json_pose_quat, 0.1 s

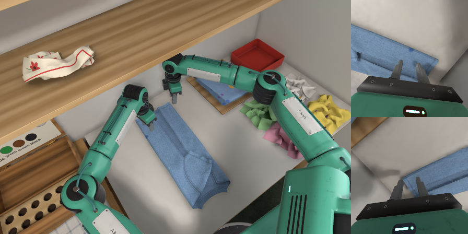R 773 -98 74, 1 8 -100, -96 28 2, 37. L 701 71 77, 0 -7 -100, 97 22 -2, 37. Base. Camera 120 223 938, 52 -26 -81, -52 -85 -7
{"right": {"position": [0.773, -0.098, 0.074], "rotation": [0.028, -0.598, 0.800, 0.030], "gripper": 0.037}, "left": {"position": [0.701, 0.071, 0.077], "rotation": [0.021, 0.622, 0.782, -0.029], "gripper": 0.037}, "base": [0.000, 0.000, 0.000]}

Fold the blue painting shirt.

{"right": {"position": [0.779, -0.081, 0.071], "rotation": [0.035, -0.649, 0.759, 0.034]}, "left": {"position": [0.740, 0.075, 0.072], "rotation": [0.029, 0.663, 0.748, -0.031]}}
